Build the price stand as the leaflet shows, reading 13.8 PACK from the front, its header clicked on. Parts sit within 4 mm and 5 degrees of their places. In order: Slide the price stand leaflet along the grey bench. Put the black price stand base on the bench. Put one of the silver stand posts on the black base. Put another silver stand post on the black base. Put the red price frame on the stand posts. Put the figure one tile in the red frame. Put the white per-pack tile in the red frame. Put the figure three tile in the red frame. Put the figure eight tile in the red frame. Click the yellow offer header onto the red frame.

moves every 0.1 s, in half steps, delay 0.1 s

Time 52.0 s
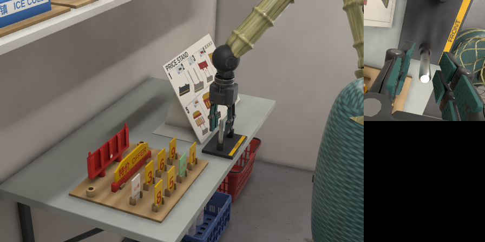C526 R534687631500600500591500458040e619545650

hold
hold
R500484500
R499466498
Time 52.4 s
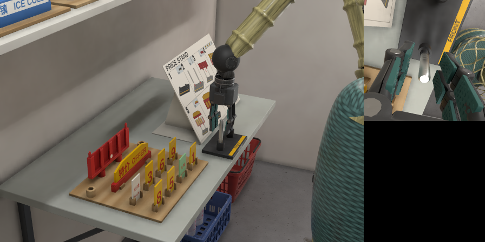C526 R534687631499600500591501458040e619545650

R495448498e530490500
R485440495e528492499
R460452487e494496492
R432468479e457504486
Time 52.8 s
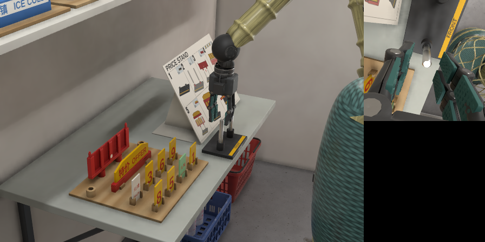C526 R533676630499600500591501458040e625543650

R412486472e428510483
R402498470e413516478
R400502468500500500500e410520477
R399504467e412522476
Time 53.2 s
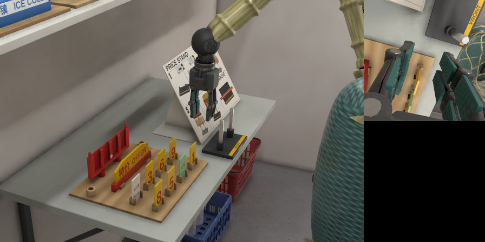C526 R515672625500600500591500458040e611545646

R399504467e414524476
R399506467e417528474
R399506467e418532472
R401508466e420534471
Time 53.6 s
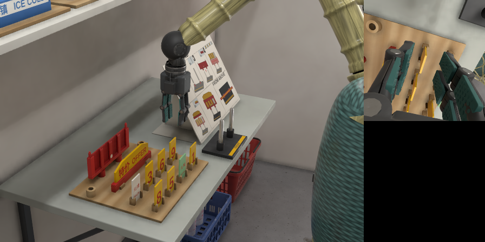C526 R493673618501600500591500458040e592550640

R401508466e420536471
R400510469e422540470
R400510469e423546467
R401512466501502502500e425548467
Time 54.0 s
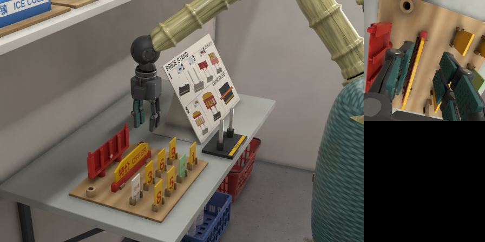C526 R471675610501600500591500458040e574559633

R405512466
R413510469
R434508478
R457506486
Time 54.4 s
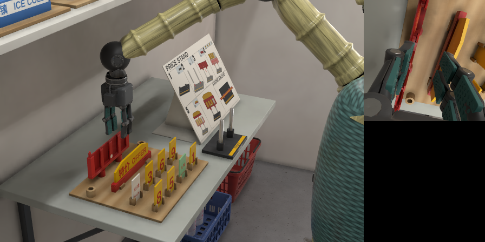C526 R451677603501600501591500458040e558569625

R481502495499500503500
hold
hold
hold
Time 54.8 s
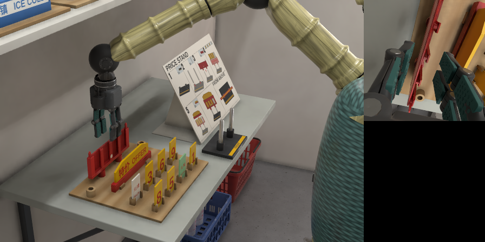C526 R445678601500600500591500458040e554573623

R499512498
R502526499
R502542499e490518507
R502548499500498500500e486522508
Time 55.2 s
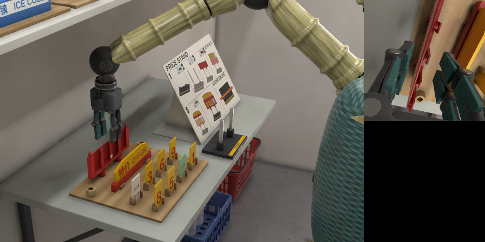C526 R445680601500600500591500458040e553574623

R500544500e486518504
R500530500e489510500
R499514498e496506500
R500504500
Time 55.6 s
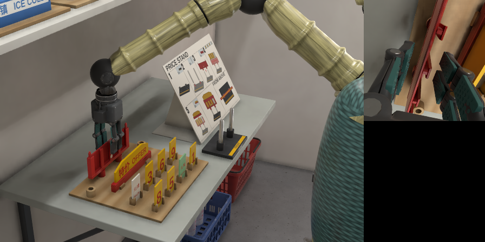C526 R445690601500600500591500459040e550578624

hold
R502498499500500500460
hold
R500500500
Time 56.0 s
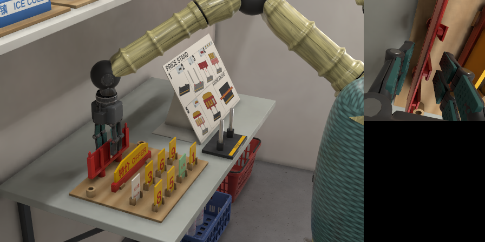C526 R445690601500600500591500459035e550578624

hold
hold
hold
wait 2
R500490500
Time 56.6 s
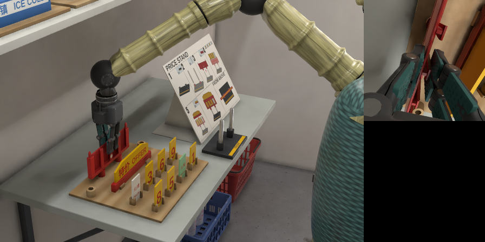C526 R445690601500600500591500459013e550578624

R500478500
R500460500
R500452500
R502456499e512486502
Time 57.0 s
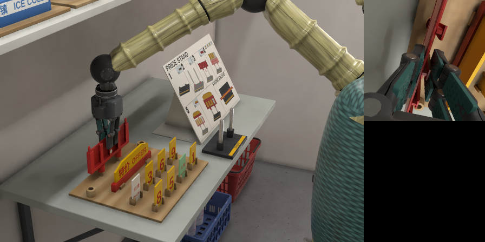C526 R445684601500600500591500459013e552576624

R501470497
hold
R500496500
hold
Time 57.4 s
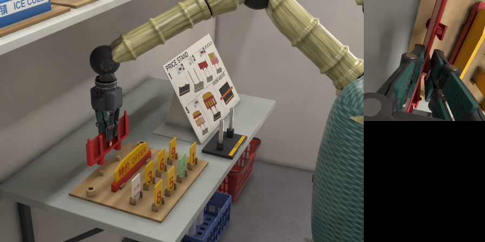C526 R445679601500600500591500459013e554573624

hold
R513490505
R527482512
R549468523
R567458530e561452531
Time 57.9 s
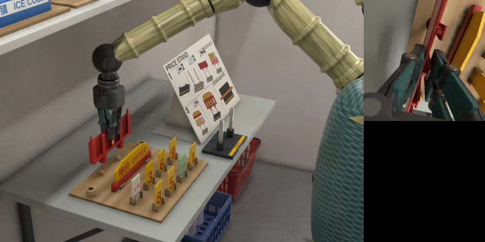C526 R448677602500600500591500459013e556571625

R579452534e574446536
R588454532e579446534
R590460529e582450530
R594464528e584454530
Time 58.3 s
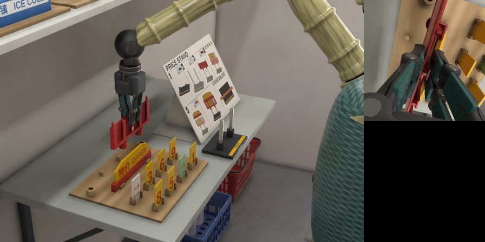C526 R467667610499600500591501459013e577557633

R598468526e586456529
R599474523e587460526
R601480523e586466524
R600484525e589470525
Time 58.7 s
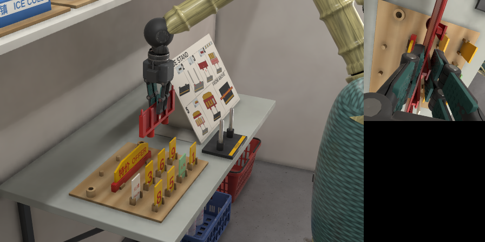C526 R485662615499600500591501459013e591550638

R599486530e590474527
R599488534e590480527
R597490539e590484529
R595490545e591490531
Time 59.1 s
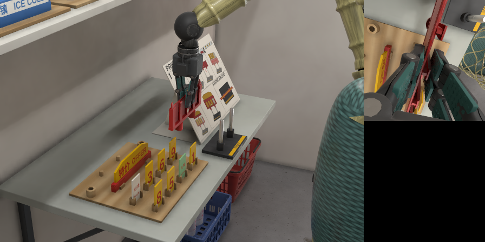C526 R507659621499600500591501459013e611544644

R591492551501498497500e592496533
R586494555e592502533
R581498557e588506532
R574500556e578508530
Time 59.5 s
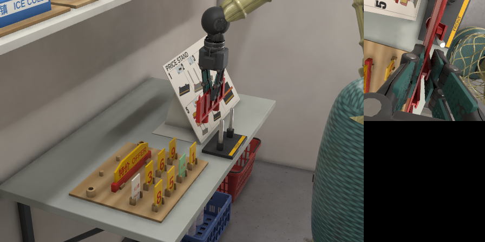C526 R527657632499600500591501459013e632543651

R555504542e557508522
R533506527e534506514
R514504513
hold
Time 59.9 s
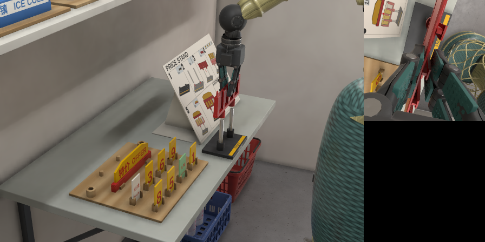C526 R539658642500600500591500459013e645545657

hold
hold
R499500498
R499504498
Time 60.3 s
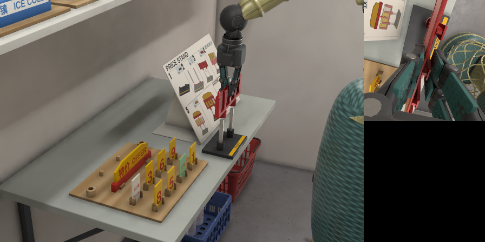C526 R540658642500600500591500459013e645545657

R497508499
R498510501
R500510500
R501510497
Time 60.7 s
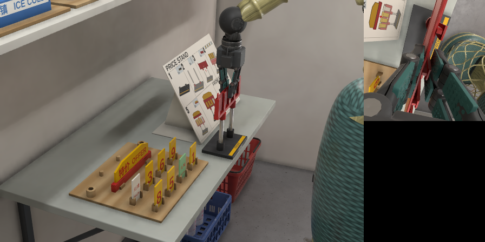C526 R539660642500600500591500459013e644545657

R499510498
R499510498
R500510500
R500510500
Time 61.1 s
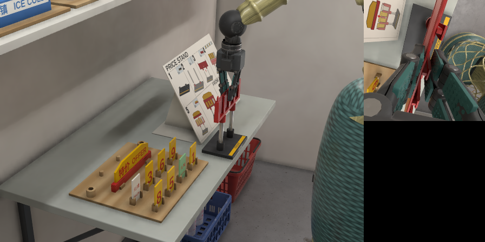C526 R539663642500600500591500459013e643545657

R500508500
R499508498e498504505
R499510498e496504506
R500510500
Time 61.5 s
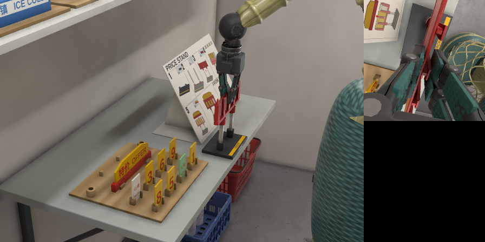C526 R539665642500600500591500459013e642545657

R500510500
R500510500
R500510500
R500500500
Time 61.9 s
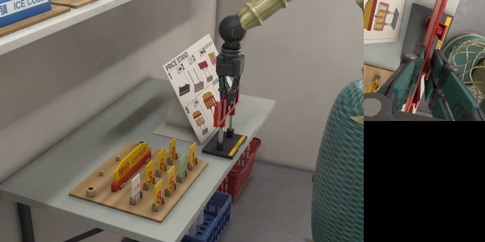C526 R539667642500600500591500459013e640545658

hold
hold
hold
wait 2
R500500500500500500527
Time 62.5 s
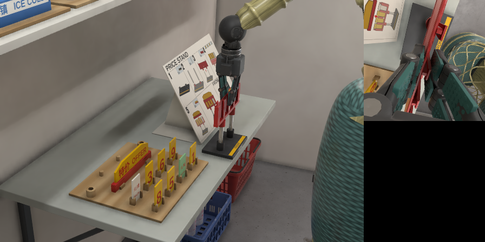C526 R539666642500600500591500459013e640545658

hold
hold
hold
hold
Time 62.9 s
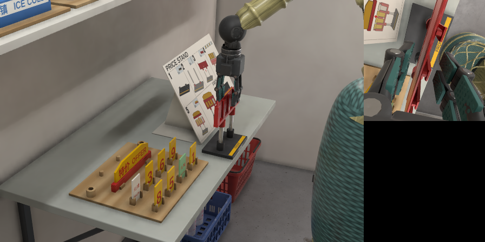C526 R539667642500600500591500459040e641545658

hold
hold
R500482500
R499464498
R496446495e525494492
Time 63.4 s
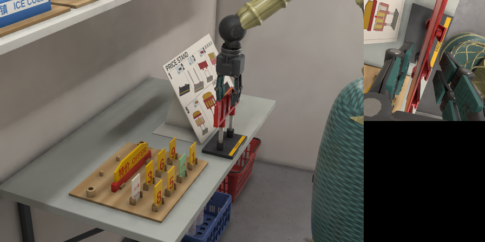C526 R539665642500600500591500459040e641545657

R486440493e518492490
R459452480500502500500e480490483
R431472466e438490476
R414502451e410494473
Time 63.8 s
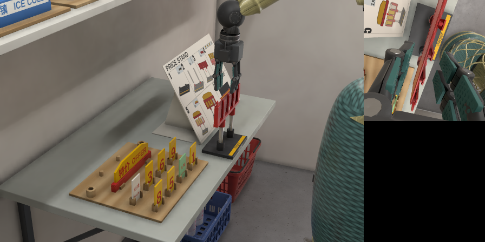C526 R535654640499600500591500459040e643543655

R415526443e399498471
R426546438e398502469
R437558433e404506467
R451568430e411508464
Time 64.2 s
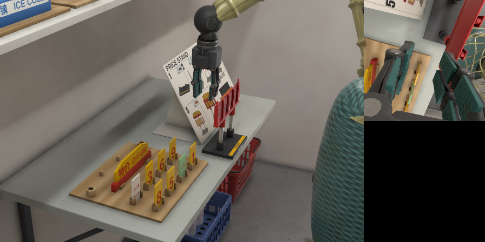C526 R518658629501600500591500458040e622543648

R465572428e419508463
R482574427e430508462
R495572432e441506462
R504554448e459504470
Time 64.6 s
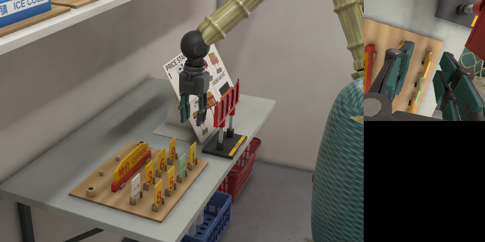C526 R510673613501600500591500458040e603544639

R508536466e477502482
R506516484e492502492
Re500502500
hold
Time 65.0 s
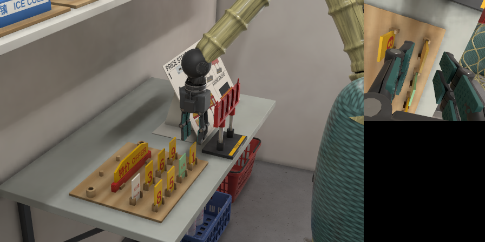C526 R511682605500600500591500458040e597545634

R500500500
R500502500
R500508500
R500516500
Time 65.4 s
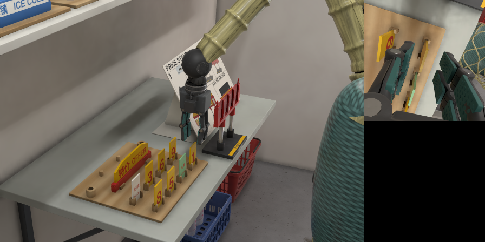C526 R511682605500600500591500459040e597545634

R498526501500502500500
R498532501
R500528500e481510501
R500518500
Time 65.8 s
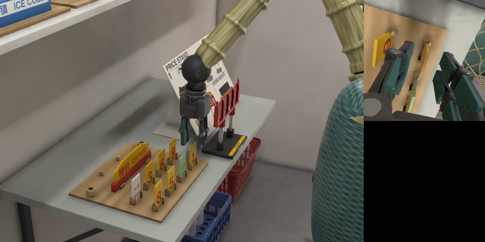C526 R510687605500600500591500458040e593546633

R500508500
hold
hold
R500500500500500500460
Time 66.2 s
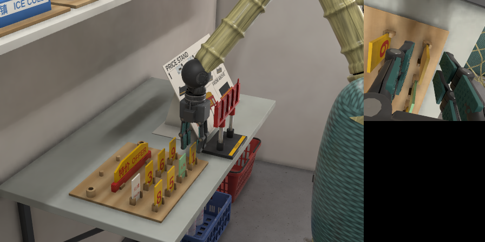C526 R511690605500600500591500458040e592547633

hold
hold
hold
hold
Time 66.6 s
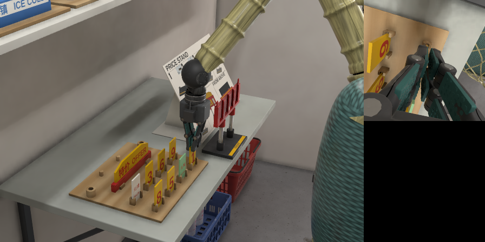C526 R511690605500600500591500458003e592547633

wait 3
R500490500
R500476500
R500460500
R502452499e531488506
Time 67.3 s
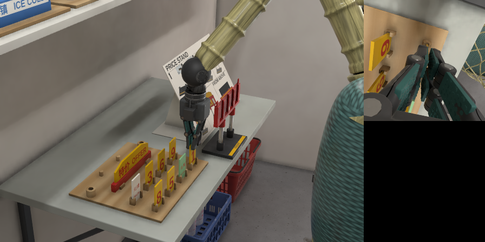C526 R511686605500600500591500458003e595546633

R502460499e525492509
R500472500
R497486499
R499494498
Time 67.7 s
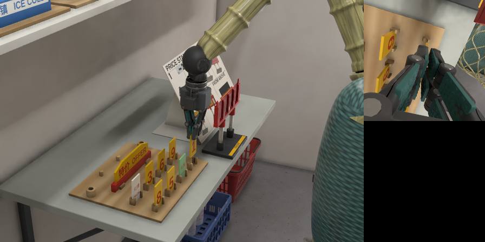C526 R511679606500600500591500458003e599544635

hold
hold
R504486505
R509466511
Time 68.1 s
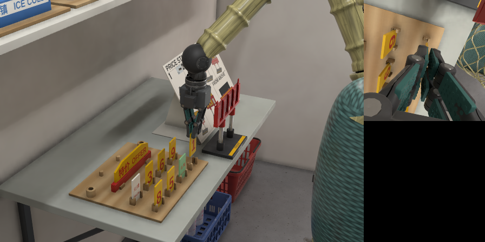C526 R511678606500600500591500458003e599544634

R516436522e553486519
R521414530e571484524
R526404537e578486526
R528402540e582488524
